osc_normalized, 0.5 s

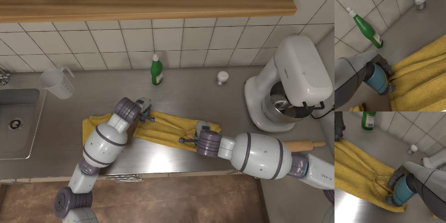R 707 55 43, -17 1 -99, 98 -12 -17, 32, tips 21 31 154, 30 84 155, 6 84 155. L 795 339 35, -16 2 -99, -98 7 16, 33, tips 21 -31 153, 30 -85 155, 6 -84 154. Camera 440 171 941, 40 6 -91, 14 -99 0

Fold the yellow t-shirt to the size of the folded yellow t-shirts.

[-0.143, 0.011, 0.004, 0.002, 0.007, 0.000, 0.47, 0.000, 0.000, 0.000, 0.000, 0.000, 0.000, 0.000, 0.000, 0.000, -0.139, 0.009, 0.000, 0.002, 0.011, 0.000, 0.46, 0.000, 0.000, 0.000, 0.000, 0.000, 0.000, 0.000, 0.000, 0.000]
